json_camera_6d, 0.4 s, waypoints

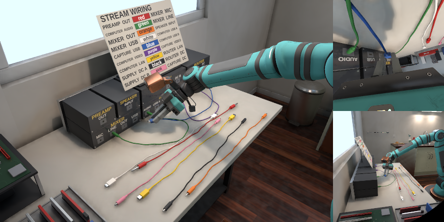R -46 29 1052, -72 68 13, 35 52 -78, 17. Camera 677, 0 -83 -56
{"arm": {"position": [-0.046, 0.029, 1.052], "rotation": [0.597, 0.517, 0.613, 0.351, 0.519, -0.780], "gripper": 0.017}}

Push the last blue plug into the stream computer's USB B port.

{"arm": {"position": [0.005, -0.024, 1.102], "rotation": [0.632, 0.687, 0.359, -0.131, 0.551, -0.824], "gripper": 0.000}}
